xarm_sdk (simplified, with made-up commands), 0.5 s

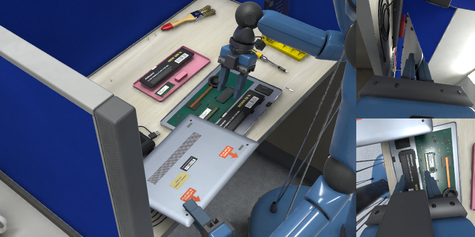R 315 -171 105, 24 32 -91, 80 -60 0, 44. L 434 221 88, 61 -78 17, -9 14 99, 11. Base. Camera 406 1033 1229, 4 -70 -72, -100 0 -5
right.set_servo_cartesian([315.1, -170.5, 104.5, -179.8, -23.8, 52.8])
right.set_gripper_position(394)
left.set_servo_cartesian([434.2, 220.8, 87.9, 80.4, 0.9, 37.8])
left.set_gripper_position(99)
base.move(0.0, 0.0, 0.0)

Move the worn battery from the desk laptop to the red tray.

right.set_servo_cartesian([284.8, -167.9, 43.8, -180.4, -23.9, 53.0])
right.set_gripper_position(557)
left.set_servo_cartesian([434.3, 220.6, 88.3, 80.0, 1.2, 37.8])
left.set_gripper_position(0)
base.move(0.2, 0.0, 0.0)
